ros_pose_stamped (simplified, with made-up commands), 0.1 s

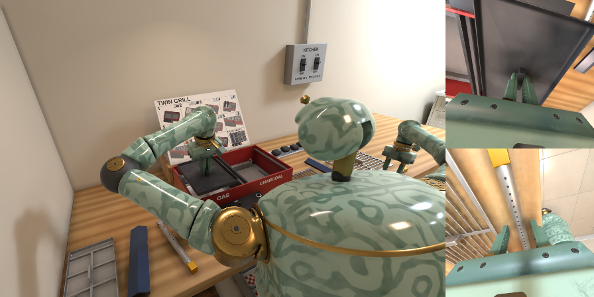R 514 -580 22, -6 20 -98, -96 -30 0, 44. L 482 266 184, 16 4 -99, -29 96 -1, 11. Base. Camera -231 314 606, 89 -14 -43, -18 -98 -4
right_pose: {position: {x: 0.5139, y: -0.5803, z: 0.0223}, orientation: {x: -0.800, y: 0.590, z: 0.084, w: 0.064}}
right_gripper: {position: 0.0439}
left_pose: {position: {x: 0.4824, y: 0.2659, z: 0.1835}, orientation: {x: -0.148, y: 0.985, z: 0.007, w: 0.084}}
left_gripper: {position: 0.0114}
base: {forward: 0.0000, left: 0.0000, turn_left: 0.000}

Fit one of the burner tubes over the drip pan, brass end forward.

right_pose: {position: {x: 0.5135, y: -0.5800, z: 0.0184}, orientation: {x: -0.799, y: 0.592, z: 0.084, w: 0.064}}
left_pose: {position: {x: 0.4819, y: 0.2660, z: 0.1844}, orientation: {x: -0.148, y: 0.985, z: 0.007, w: 0.084}}
left_gripper: {position: 0.0004}
